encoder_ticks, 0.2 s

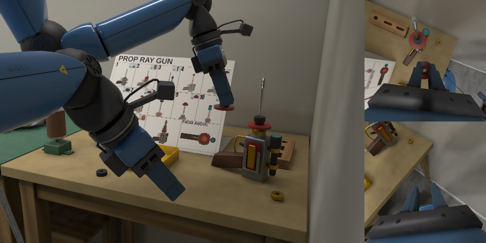R joints -42 -34 123 -30 -64 -126, 327 -130 116, 62 -5 -79, -9 -100 0, 31. L joints -17 17 97 9 -94 158, 565 28 204, 27 -24 -93, -66 -75 0, 21. Torso joints 841. Base. Camera 90 -549 356, 51 82 -27, 85 -52 2
1575,1664,3448,1708,1316,614,31,1850,2238,3152,2148,978,3848,21,841,0,0,2048

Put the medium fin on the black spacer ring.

1575,1664,3448,1708,1316,614,31,1856,2309,3129,2149,930,3855,0,841,0,0,2048
